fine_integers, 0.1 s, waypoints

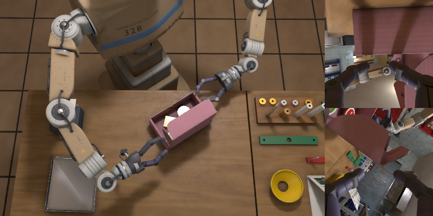R 535 -219 1013, 3 98 -18, -51 17 85, 46, tips 0 -32 146, 0 31 147. L 428 54 893, -4 -98 -20, 100 -4 -1, 30, tips 0 24 146, 0 -23 146. Base. Camera 697 -339 2103, -25 18 -95, 57 82 0
53450,-21864,101338,-5454,21036,17371,4638,0,-3151,14626,0,3147,14678,42820,5418,89290,13898,13413,-11371,2959,0,2365,14569,0,-2254,14628,0,0,0

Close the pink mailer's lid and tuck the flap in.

53804,-16042,102344,-5455,21042,17367,4652,0,-3156,14623,0,3114,14673,42696,5255,88089,13895,13413,-11372,2994,0,2350,14564,0,-2257,14623,-4,-3,-3
